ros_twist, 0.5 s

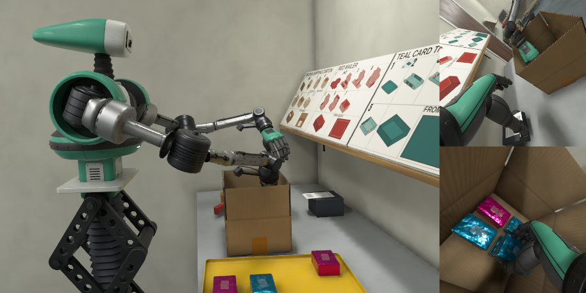R 507 7 72, 0 -23 -97, 2 97 -23, 54, tips 16 9 124, 21 78 126, 4 78 125, -12 77 121, -27 75 109. L 593 256 231, 21 -15 -97, -12 98 -18, 96, tips 15 12 123, 21 -106 124, 4 -107 125, -13 -107 122, -28 -104 102. Base. Camera 342 -1196 503, 2 99 -14, 100 -3 -6

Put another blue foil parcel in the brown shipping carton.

right_twist: {linear: {x: 0.000, y: 0.004, z: 0.062}, angular: {x: 0.00, y: 0.00, z: 0.00}}
right_gripper: {position: 0.073}
right_thumb: {thumb_x: -0.002, thumb_y: -0.019, thumb_z: 0.000}
right_index: {index_x: 0.000, index_y: 0.025, index_z: 0.000}
right_middle: {middle_x: 0.000, middle_y: 0.025, middle_z: 0.000}
right_ring: {ring_x: 0.000, ring_y: 0.028, ring_z: 0.000}
right_little: {little_x: 0.000, little_y: 0.032, little_z: -0.002}
left_twist: {linear: {x: 0.000, y: 0.000, z: 0.000}, angular: {x: 0.00, y: 0.00, z: 0.00}}
left_gripper: {position: 0.096}
left_thumb: {thumb_x: 0.000, thumb_y: 0.000, thumb_z: 0.000}
left_index: {index_x: 0.000, index_y: 0.000, index_z: 0.000}
left_middle: {middle_x: 0.000, middle_y: 0.000, middle_z: 0.000}
left_ring: {ring_x: 0.000, ring_y: 0.000, ring_z: 0.000}
left_little: {little_x: 0.000, little_y: 0.000, little_z: 0.000}
cmd_vel: {linear: {x: 0.000, y: 0.000}, angular: {z: 0.000}}
